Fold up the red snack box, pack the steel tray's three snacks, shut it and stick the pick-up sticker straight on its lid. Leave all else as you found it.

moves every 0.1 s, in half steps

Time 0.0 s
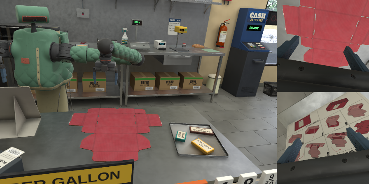C521 R316590495500600500600500500110e192554514 L456596527500600500600500500110e500580639

R498498502 L498496502
L498496502 B500501500
B499503500
B497506500
R499496504 B496510500
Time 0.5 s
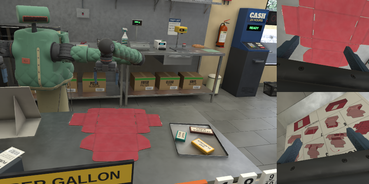C521 R317590496500600500600500500110e194554515 L458596528500600500600500500110e502580640

B495513500
B494517500
B493519499
B491522499
B490526500
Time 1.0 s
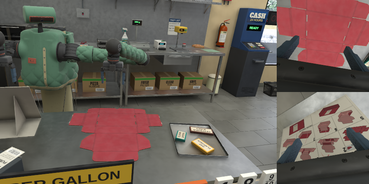C521 R328590500500600500600500500110e203554519 L468596532500600500600500500110e511580643

B489528500
B488531500
B487534499
B486537499
B485539499
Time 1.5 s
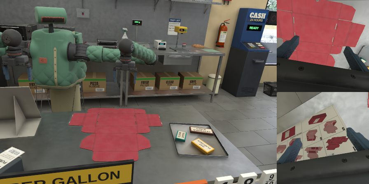C521 R345590507500600500600500500110e220554526 L486596538500600500600500500110e528580649

B484541500
B483543500
B483545500
B482547499
B482548499
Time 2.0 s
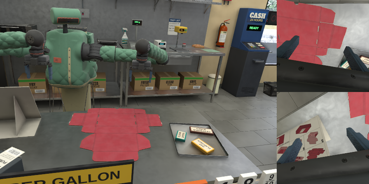C521 R367590515500600500600500500110e244554535 L508596547500600500600500500110e552580658

B481551499
B481550499
B479553499
B479554500
L499496504 B479554500
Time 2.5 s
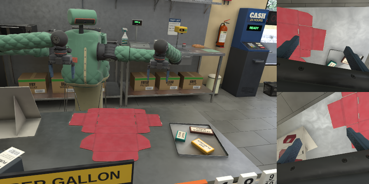C521 R398590527500600500600500500110e271554546 L539596558500600500600500500110e580580668

B479555499
B479554499
B478556499
B479555499
B479555499
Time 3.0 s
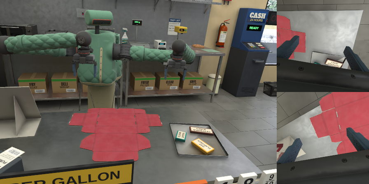C521 R427590539500600500600500499110e301554558 L568596569500600500600500499110e610580679

B479556500
B480553499
B479553499
B480552499
B481550500
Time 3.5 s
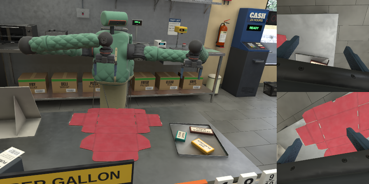C521 R453590548500600500600500499110e330554569 L594596578500600500600500499110e639580689

B481550500
B481549499
B482546499
B483543499
B484543499
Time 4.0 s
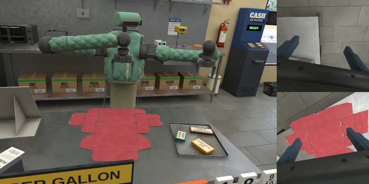C521 R481590559500600500600500498110e355554579 L622596588500600500600500499110e665580698

B485540499
B485538500
B486535500
B488532500
B489530499
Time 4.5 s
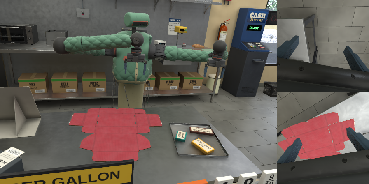C521 R500590566500600500600500498110e375554587 L641596595500600500600500499110e686580705

B490527499
B490524500
B492521500
B493518500
B494515500
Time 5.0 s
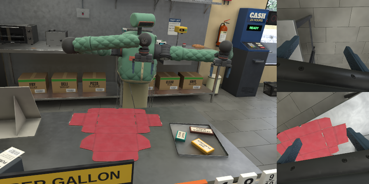C521 R512590570500600500600500498110e388554592 L653596600500600500600500498110e698580710

B496511500
B497508499
B498505500
hold
hold
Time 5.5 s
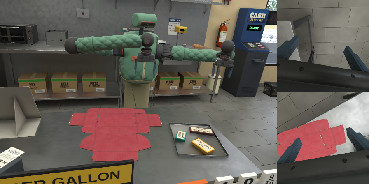C521 R515590571500600500600500498110e392554593 L656596601500600500600500498110e702580711

hold
hold
hold
hold
hold
L498498502
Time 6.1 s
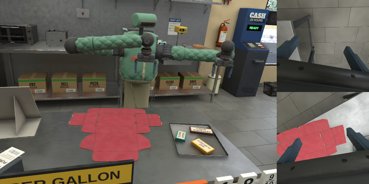C521 R515590571500600500600500498110e392554593 L656596601500600500600500498110e702580711

hold
hold
L497498504
L497500504500498502500
hold
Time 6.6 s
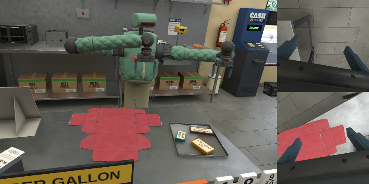C521 R515590571500600500600500498110e392554593 L656597601499600500600501499110e702580712

L500498502
L500500502
L498500502500498500500
L498500502e498504491
L498500502e498508491
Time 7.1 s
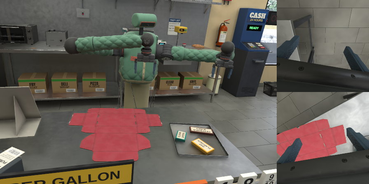C521 R515590571500600500600500498110e392554593 L656598600499600500600501500110e702581712

L498500502500498502500
L498502502
L497504504
L498502502500498502500
L498502502e498504491
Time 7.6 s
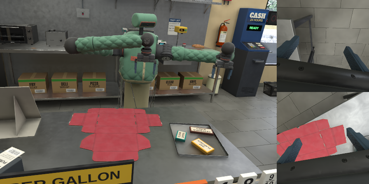C521 R515590571500600500600500498110e392554593 L656599600497600500600503502110e702582712

L496502501e498510489
L496502501500498502500
L496502499
L496506501500498502500
L494504501e500502492
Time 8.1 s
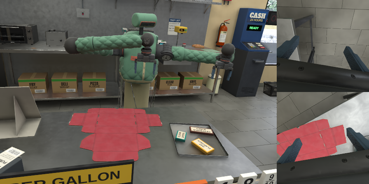C521 R515590571500600500600500498110e392554593 L655601600495600500600505504110e702585712

L494504499500500502500e498506487
L494504499500498502500e498504487
L494504499500498502500e498500487
L494506499502498502500e502502492
L494504499499498504500e500502492
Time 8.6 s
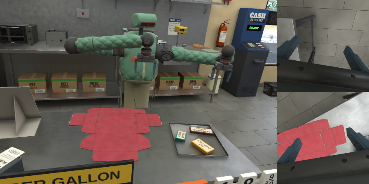C521 R515590571500600500600500498110e392554593 L654604599493600500600507505110e702588710

L492504498e500504492
L490504498500500502500e500500490
L490506498502498502500e499502485
L491506496e500500488
L491506496500500502500e499498485
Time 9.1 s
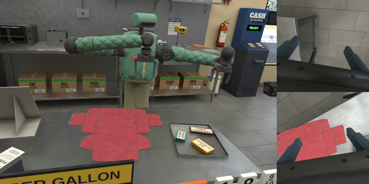C521 R515590571500600500600500498110e392554593 L652606597491600500599509506110e701591709

L489506496499500504500e500500490
L487504495e499498485
L487506495500498502500e500498488
L487504493500498502500e499496484
L487506493499500504500e499496485
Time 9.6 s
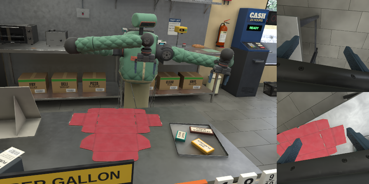C521 R515590571500600500600500498110e392554593 L649609595488599500599512507110e701595706

L485506493e500496488
L485506495500500502500e499496484
L483504493502500502500e500496482
L483502493e500492482
L483504493500500502500e501490486
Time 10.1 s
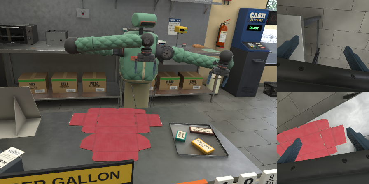C521 R515590571500600500600500498110e392554593 L646611592486599501599514507110e700597702

L483504493e501492486
L483502493500502502500e500490482
L481502492e500492482
L481502494500500502500e499496484
L481500494500500502500e496500477
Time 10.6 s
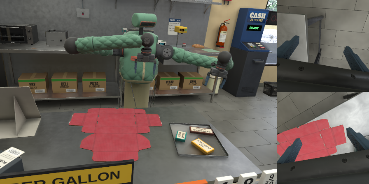C521 R515590571500600500600500498110e392554593 L641612589485599501599515506110e700597698

L481502492e496504477
L481500492500502502500e495508475
L479500492e495514475
L479500492e492516468
L480498490e494514470
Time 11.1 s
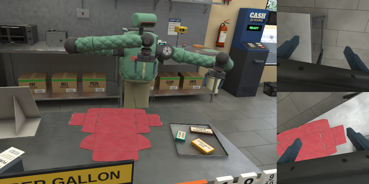C521 R515590571500600500600500498110e392554593 L636613586484599501599516505110e699595694

L480496490e492516468
L479496492500502500500e492518468
L479498492e492516468
L480496490e492512468
L480496490498502500500e492510470
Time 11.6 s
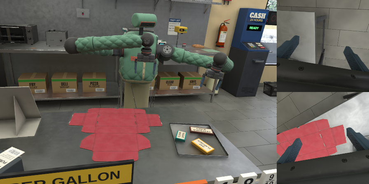C521 R515590571500600500600500498110e392554593 L631614583484599501599516504110e699595688

L479496492e492508470
L481496492500502500500e493506472
L481494492e492504470
L481492492500502498500e492500468
L481494492e493502472
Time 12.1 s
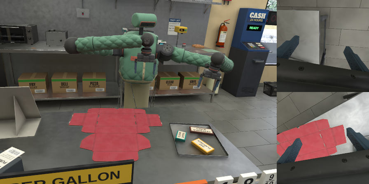C521 R515590571500600500600500498110e392554593 L626613580485599502599515502110e698594682

L483494493498500498500e493504474
L483492493e494496476
L483492493500502498500e495496475
L485492493500502498500e492496470
L485492493e493496474
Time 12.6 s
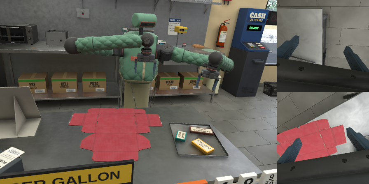C521 R515590571500600500600500498110e392554593 L622612577487599502599513501110e697591678

L485492495498500498500e494496478
L487490495e491494474
L487492495499502496500e493494474
L487492495e492494476
L489490496500500498500e494492478
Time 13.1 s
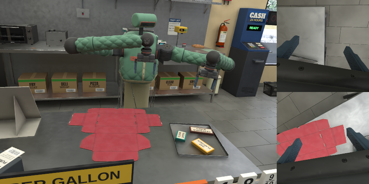C521 R515590571500600500600500498110e392554593 L618611575489599501599511500110e696588674

L491492496500500498500e494490480
L491492496498500498500e494492480
L491490496498500498500e494488480
L490492498499500496500e494492480
L491490496e494490480
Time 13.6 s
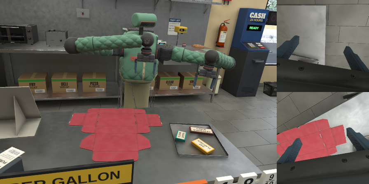C521 R515590571500600500600500498110e392554593 L617609573492600501600508501110e695584671

L492492498500500498500e495490483
L494492499500500498500e493494482
L493490496498500498500e493492482
L492492498498500498500e495488485
L494494501e495492485
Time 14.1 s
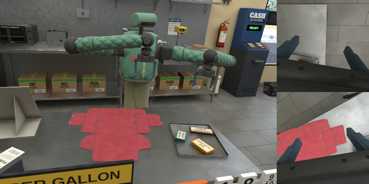C521 R515590571500600500600500498110e392554593 L615608572494600501600506501110e695580669

L496490499498500498500e493494484
L496490499e495492485
L496492499500498498500e495490485
L498494500501498496500e495496485
L496492499e497494485
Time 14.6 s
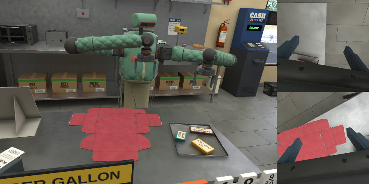C521 R515590571500600500600500498110e392554593 L615607571496600501600504501110e694578667

L496494501e496496487
L496492501498500498500e496498489
Le496496489
L498494502
hold
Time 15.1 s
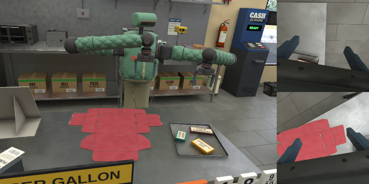C521 R515590571500600500600500498110e392554593 L614606571497600500600503501110e694576667

L498496502
hold
Re507506497 L498494502500500498500e496494489
hold
L498494502
hold
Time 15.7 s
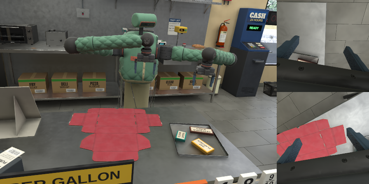C521 R515590571500600500600500498110e392554593 L614606571498600501600502501110e694575666

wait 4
L497494504
L497492506
L497494504
hold
hold
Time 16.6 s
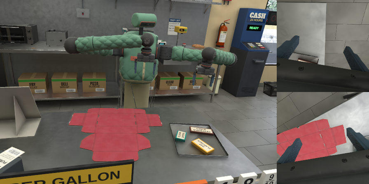C521 R515590571500600500600500498110e392554593 L614605571498600501600502501110e694575666

hold
Re504480503
Re504452509
Re504442513
Re506440513
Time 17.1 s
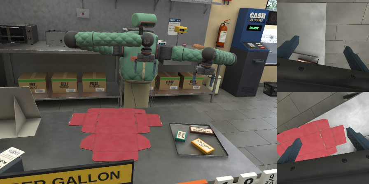C521 R515590571500600500600500498110e391544595 L614605571498600501600502501110e694575666

Re507438516
Re511442514
Re513444515
Re517444516
Re517444518
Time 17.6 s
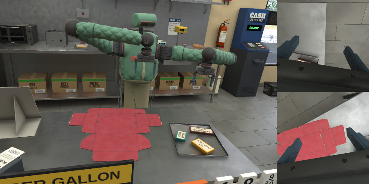C521 R515590571500600500600500498110e392526601 L614606571498600501600502501110e694575666

Re519446518
Re521448516
Re525448517
Re529444520
Re531446520
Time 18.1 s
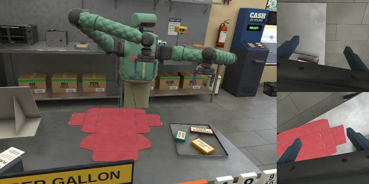C521 R515590571500600500600500498110e396510609 L614605571498600501600502501110e694575666

R506498499499506494472 L494496501498500500472
R522502490501516484500 L489498496
R541504477502528468500 L480500488
R562500463505542452500 L471502482
R574492466513552443500 L461504478500498500500
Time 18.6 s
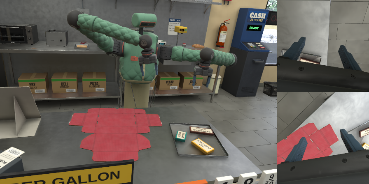C521 R526591565527596500593474472082e394512608 L609606568498600500600502502082e692575662

R582476479530556439500e478576469 L456506473
R578462497547554438500e476586469 L451506470
R570448506557552440500e474596468 L447506467500498502500
R560436506566550442500e474604468 L441508466
R547426497572546445500e477602473 L442508464
